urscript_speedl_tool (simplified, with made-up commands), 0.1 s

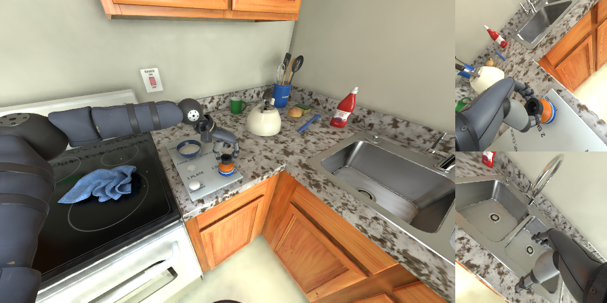R 573 255 78, 0 100 0, 75 0 66, 96, tips 15 -12 123, 21 106 124, 4 106 125, -13 107 122, -28 104 102. L -4 376 428, 0 100 1, -93 0 -36, 33, tips 16 -20 124, 24 -68 125, 7 -69 125, -10 -42 56, -22 -41 52. Base. Head 4 39. Camera 448, 0 63 78, 100 0 0

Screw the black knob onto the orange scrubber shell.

right: speedl(in_tool([0.000, 0.000, 0.000, 0.00, 0.00, 0.00]), a=5)
right: rq_move(0)
right: set_thumb([0.000, 0.000, 0.000])
right: set_index([0.000, 0.000, 0.000])
right: set_middle([0.000, 0.000, 0.000])
right: set_ring([0.000, 0.000, 0.000])
right: set_little([0.000, 0.000, 0.000])
left: speedl(in_tool([0.004, 0.001, 0.000, -0.01, 0.07, 1.53]), a=5)
left: rq_move(206)
left: set_thumb([0.000, 0.000, 0.000])
left: set_index([0.000, 0.000, 0.000])
left: set_middle([0.000, 0.000, 0.000])
left: set_ring([0.000, 0.000, 0.000])
left: set_little([0.000, 0.000, 0.000])
set_base([0.000, 0.000, 0.00])
set_head([0.00, 0.00])
